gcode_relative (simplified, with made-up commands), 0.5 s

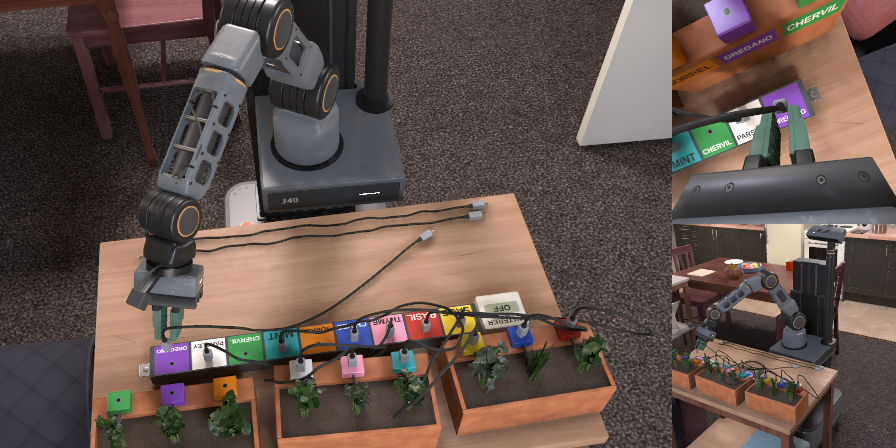R 576 -261 853, 52 -15 -84, -21 -98 5, 12. Base. Camera 1196 -68 1886, -61 7 -79, 11 99 0

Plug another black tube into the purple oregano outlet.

G91 G1 X0.0 Y0.0 Z0.0 A0.0 B0.0 C0.0 S0.0
